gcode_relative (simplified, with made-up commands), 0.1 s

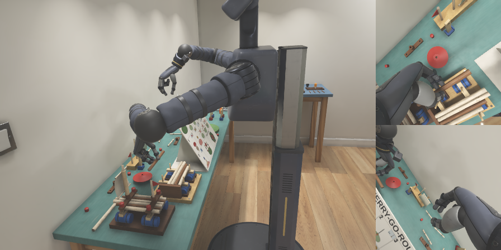R 450 -150 352, 0 0 -100, 90 43 0, 18, tips 14 30 125, 24 63 125, 7 63 125, -10 40 66, -21 39 60. L 436 154 128, -62 0 -78, -78 3 62, 8, tips 14 -35 124, 24 -58 125, 6 -58 125, -10 -43 56, -22 -42 51. Base. Camera 31 1064 620, 25 -91 -33, -97 -24 -7

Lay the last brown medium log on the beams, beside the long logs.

T1 G91 G1 X0.0 Y0.0 Z0.0 A0.0 B0.0 C0.0 S18.2
T2 G91 G1 X-18.8 Y3.8 Z-2.3 A-0.1 B3.5 C-0.2 S0.0
